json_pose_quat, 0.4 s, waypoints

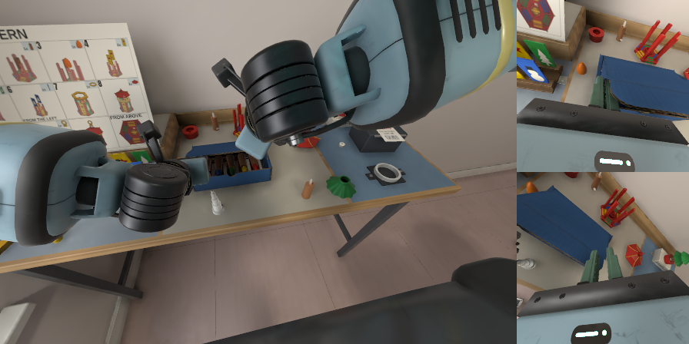R 534 -70 173, 72 0 -69, 54 -61 57, 15. L 556 96 95, 86 0 -52, -1 -100 -2, 2. Base. Camera 225 -14 394, 66 -12 -74, -19 -98 0
{"right": {"position": [0.534, -0.070, 0.173], "rotation": [0.174, 0.825, 0.405, 0.353], "gripper": 0.015}, "left": {"position": [0.556, 0.096, 0.095], "rotation": [0.005, -0.871, 0.011, -0.491], "gripper": 0.002}, "base": [0.000, 0.000, 0.000]}

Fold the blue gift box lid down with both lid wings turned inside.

{"right": {"position": [0.522, -0.053, 0.156], "rotation": [0.191, 0.802, 0.459, 0.331]}, "left": {"position": [0.556, 0.096, 0.094], "rotation": [0.005, -0.872, 0.010, -0.490], "gripper": 0.000}}
